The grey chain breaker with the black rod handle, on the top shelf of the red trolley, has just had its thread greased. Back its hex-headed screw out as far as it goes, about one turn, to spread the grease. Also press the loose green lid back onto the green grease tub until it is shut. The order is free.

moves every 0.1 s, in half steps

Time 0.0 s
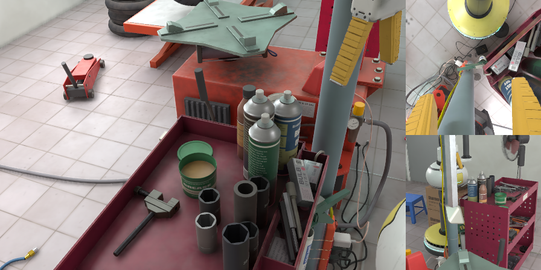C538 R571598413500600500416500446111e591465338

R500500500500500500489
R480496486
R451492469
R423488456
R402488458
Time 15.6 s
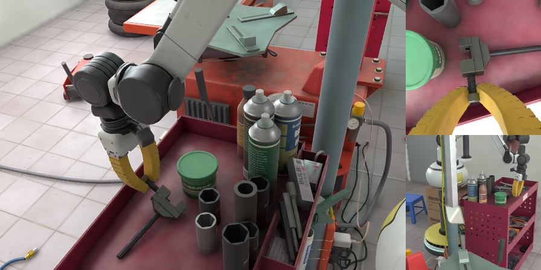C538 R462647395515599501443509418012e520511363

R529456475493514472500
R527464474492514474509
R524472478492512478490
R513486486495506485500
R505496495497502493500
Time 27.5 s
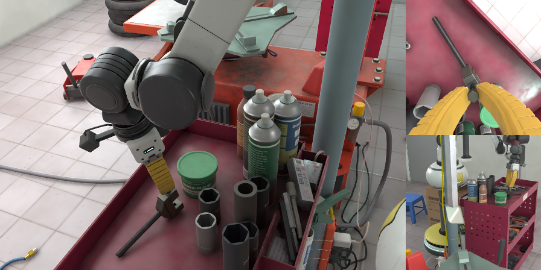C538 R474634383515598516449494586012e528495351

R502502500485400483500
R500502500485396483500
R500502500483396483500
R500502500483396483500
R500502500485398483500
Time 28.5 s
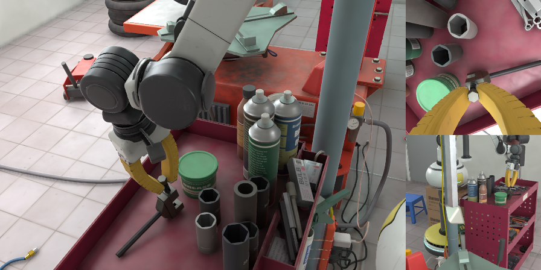C538 R474634383515598516431522431011e528495351

R502502500495464493500
R502502498498486498500
hold
R500502500
R498502502498502498500
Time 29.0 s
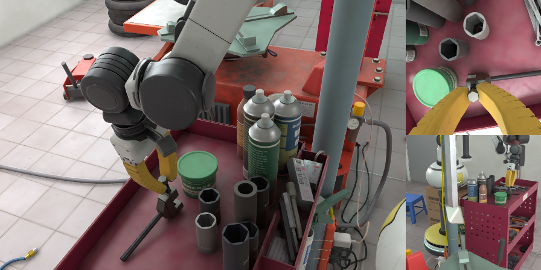C538 R474634383515598516444522420011e528495351

R488502508492502490500
R479502517485500483500
R471504523480500478500
R467506527480500478500
R462514532485498491500
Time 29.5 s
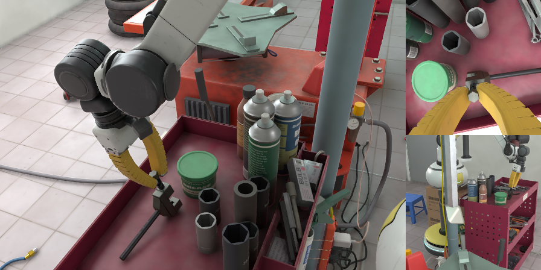C538 R468634387529596503447519417011e522504357

R461522536494494509500
R465532536498492520500
R469542535497494526500
R481554529497498528500
R490556523497502526500
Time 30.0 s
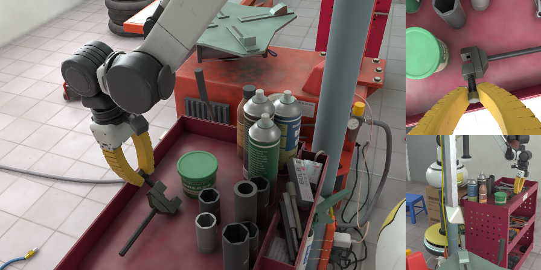C538 R460643396515599500450508414012e521510363

R497558516498504522500
R500556512497504518500
R499546508498504514500
R497532506496502509500
R497524504497500508500
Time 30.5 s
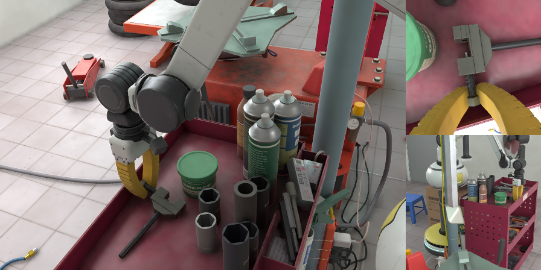C538 R460656398500600498447498415009e520516368

hold
hold
R498498498500500500504
R500502500
R500504500
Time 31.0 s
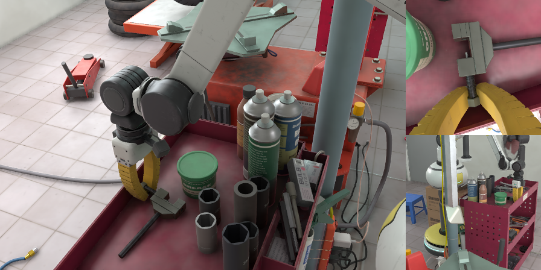C538 R460658399498600497447496415009e519517369

R502504500500500500521
hold
hold
hold
R500498500
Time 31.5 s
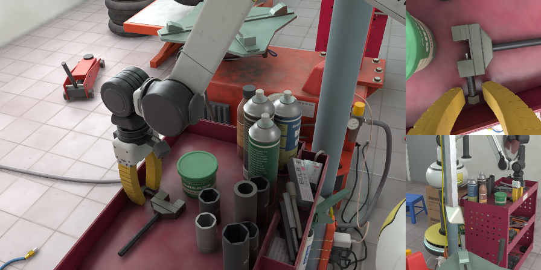C538 R460658399498600497447496415030e519517369

R500484500
R500464500
R502440498502500500500
R507424497502500498500
R511418494502500498500
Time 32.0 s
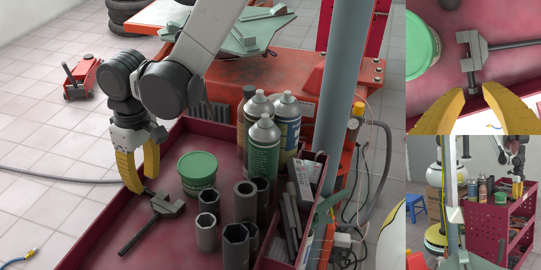C538 R460647398499600498447497415030e523509367

R511422494504500499528
R511434494
R509452494502500498500
R505474497
hold
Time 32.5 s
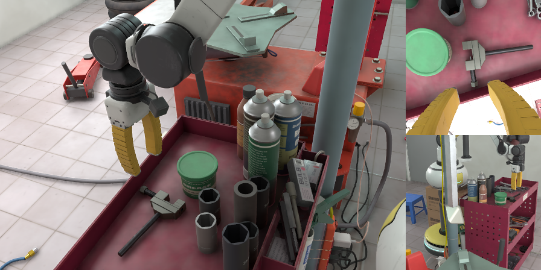C538 R463632397500600500447500415059e530497362

R500500500
hold
hold
hold
hold
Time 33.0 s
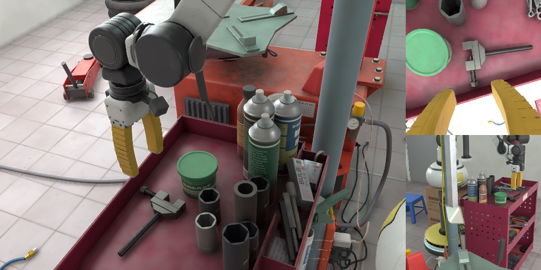C538 R463632397500600500447500415059e530497362

hold
hold
hold
hold
hold
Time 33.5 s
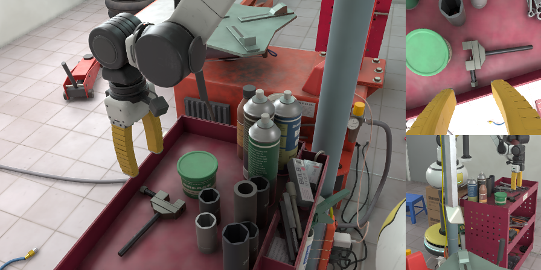C538 R463632397500600500447500415059e530497362

done
